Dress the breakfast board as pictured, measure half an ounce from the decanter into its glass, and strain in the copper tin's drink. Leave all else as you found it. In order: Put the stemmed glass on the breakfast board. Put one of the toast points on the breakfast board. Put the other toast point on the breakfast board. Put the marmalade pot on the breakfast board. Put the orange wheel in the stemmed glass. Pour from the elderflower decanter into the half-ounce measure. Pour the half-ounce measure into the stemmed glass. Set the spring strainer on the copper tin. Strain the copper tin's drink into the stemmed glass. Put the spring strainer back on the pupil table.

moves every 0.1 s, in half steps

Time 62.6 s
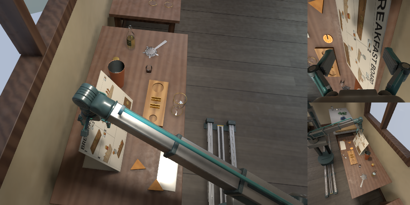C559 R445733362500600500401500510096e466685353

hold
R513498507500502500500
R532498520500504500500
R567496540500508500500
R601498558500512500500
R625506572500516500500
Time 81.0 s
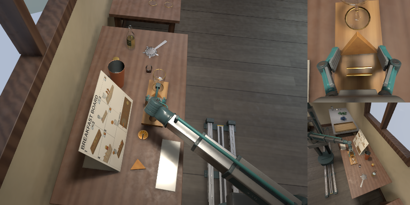C559 R512790432510572568599500485077e525750377

hold
R500502502502500500500
hold
hold
R500500500500502500500
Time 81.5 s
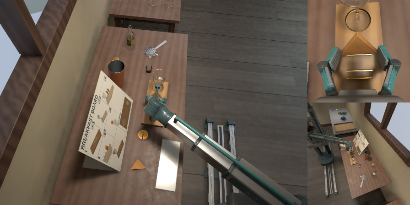C559 R512791432510571569599500485077e525751377

R500502500502504499500
R500502500502506499500
R500504502502506499500
R501504502
R501506502
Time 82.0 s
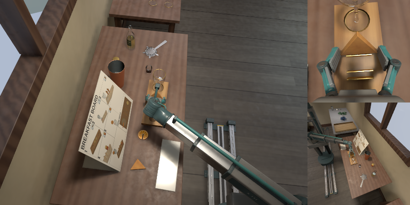C559 R512791432513570570598500482077e524751377

R500508500
R500506500
R500504502
R501502504
R501502504506500499500
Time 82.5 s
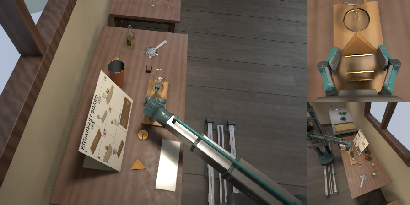C559 R512792433513570570598500482077e524752377

R500502502515500497500
R500504500524500495500
R500504498528500496500
R499506498532500495500
R499506498534500496500
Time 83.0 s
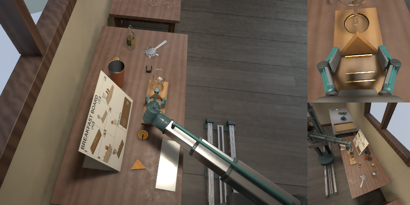C559 R512793433515560579598500481077e523758373

R499508498534500496500
R500508498532500495500
R500508498523500497500
R500506498515500497500
hold
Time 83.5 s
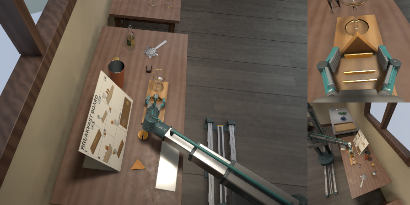C559 R512794432516543589598501481077e523767367

R500502500
hold
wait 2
R500500500500500500513
hold
hold
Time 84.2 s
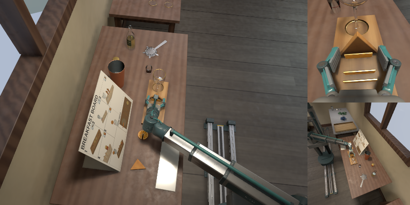C559 R512794432517543589598501481078e523768367

hold
hold
hold
hold
hold
R499480496
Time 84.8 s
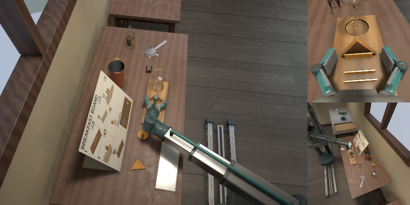C559 R512794432517543589598501481090e523768367

R498458489
R495434476
R493426461496498501504
R483440430479496501500
R475462402460494503500
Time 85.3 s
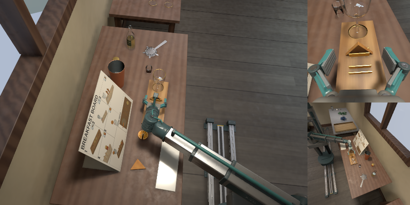C559 R511783425515547587598500482094e523758363

R466488373442492503500
R462504356429490504500
R460512345421490504500
R457516340417488503500
R457516338417488503500
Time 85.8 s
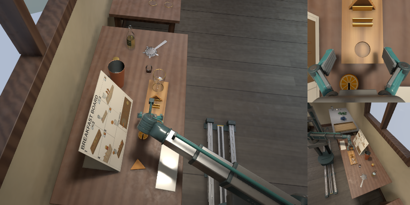C559 R504784398509582557599496489094e520741353

R457514338417488503500
R458514336415488505500
R458512336415488505500
R458512336415488505500
R458512336415490505500
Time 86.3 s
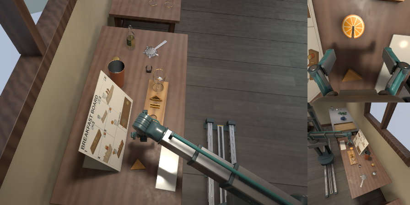C559 R496787367504600507600496500094e515734350

R457510338415490505500
R460510343417490503500
R465506367429490504500
R475504396444492501500
R484502435463496502500
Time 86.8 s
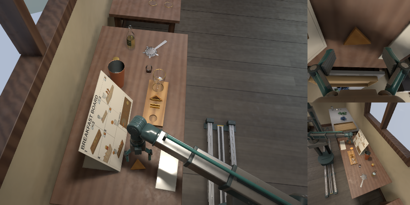C559 R489788340503592462600499507094e509738350

hold
hold
hold
hold
hold
R499516494
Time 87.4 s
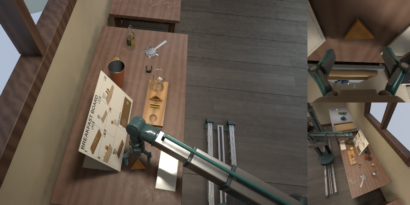C559 R488788337503590456600500508094e508740351

R501530488500500500496
R500552482
R501562480
R502558484
R500546490
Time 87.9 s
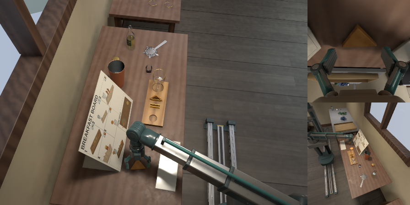C559 R489797335503590456600500508090e509747348

R501528496
R500514498
hold
hold
R500500500500502500483
